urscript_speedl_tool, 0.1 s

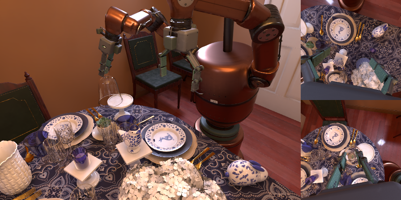R -238 373 866, -36 92 18, 41 -1 91, 33. L 86 306 587, 0 100 0, 63 0 -78, 138. Camera 723, -2 54 84, 100 3 0

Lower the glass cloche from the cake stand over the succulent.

speedl(in_tool([0.001, -0.154, 0.065, 0.17, 0.10, -0.29]), a=5) # right
rq_move(255) # right
speedl(in_tool([0.000, 0.000, 0.000, 0.00, 0.00, 0.00]), a=5) # left
rq_move(0) # left
